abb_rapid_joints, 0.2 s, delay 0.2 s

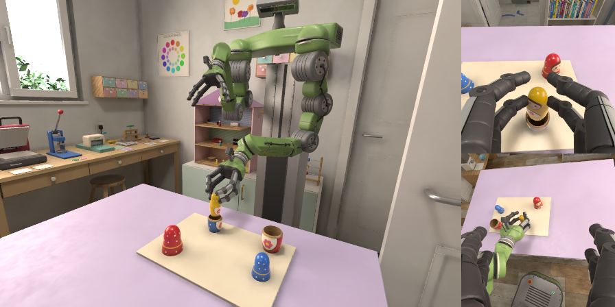R joints -22 -35 89 98 129 144 -139, 441 -24 428, 56 34 -75, 36 -92 -14, 126, tips 18 -74 147, 18 74 147, -18 74 147, -18 -74 147. L joints -16 -27 32 91 131 51 -63, 570 163 136, 86 17 -48, 19 -98 -1, 20, tips 18 18 147, 18 -18 147, -18 -19 147, -18 19 147. Torso joints 787. Base. Camera 1012 628 426, -71 -66 -24, -68 73 4
T_ROB_R: MoveAbsJ [-22.1,-35.3,89.3,97.9,129.0,144.2,-139.0], vmax, fine, tool0;
T_ROB_R: g_MoveTo 126.1;
T_ROB_R: Set_thumb [18.4,-73.8,146.7];
T_ROB_R: Set_index [18.4,73.7,146.7];
T_ROB_R: Set_middle [-18.4,73.7,146.7];
T_ROB_R: Set_ring [-18.4,-73.7,146.7];
T_ROB_L: MoveAbsJ [-16.0,-26.7,32.0,91.2,131.0,51.1,-62.7], vmax, fine, tool0;
T_ROB_L: g_MoveTo 20.0;
T_ROB_L: Set_thumb [18.4,18.1,146.6];
T_ROB_L: Set_index [18.4,-17.9,146.6];
T_ROB_L: Set_middle [-18.4,-19.4,147.2];
T_ROB_L: Set_ring [-18.4,18.9,146.9];
Set_torso [786.9];
Set_base [0.0,0.0,0.0];

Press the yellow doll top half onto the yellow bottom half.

T_ROB_L: MoveAbsJ [-16.1,-24.0,26.9,86.8,127.9,43.9,-54.2], vmax, fine, tool0;
T_ROB_L: g_MoveTo 19.9;
T_ROB_L: Set_thumb [18.4,18.2,147.4];
T_ROB_L: Set_index [18.4,-18.0,147.1];
T_ROB_L: Set_middle [-18.4,-4.9,141.7];
T_ROB_L: Set_ring [-18.4,5.7,141.4];
Set_base [0.1,-0.1,0.0];
